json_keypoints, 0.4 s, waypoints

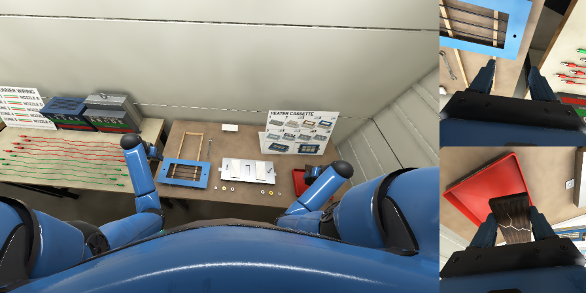R 338 -522 132, 18 -7 -98, 40 92 1, 60. L 498 322 183, 19 -3 -98, 16 99 0, 62. Base. Camera 99 -5 897, 53 -4 -85, -7 -100 0
{"right": {"points": [316.5, -513.1, 249.5, 322.0, -558.1, 131.5, 353.9, -485.3, 131.9]}, "left": {"points": [475.0, 325.7, 300.9, 505.0, 362.0, 183.3, 491.7, 281.4, 183.3]}, "base": [0.0, 0.0, 0.000]}

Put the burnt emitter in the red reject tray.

{"right": {"points": [301.0, -566.0, 205.0, 307.6, -605.7, 87.4, 336.3, -547.6, 87.2]}, "left": {"points": [474.8, 325.9, 300.9, 504.9, 362.3, 183.3, 491.5, 281.6, 183.3]}, "base": [-0.2, 0.1, 0.000]}
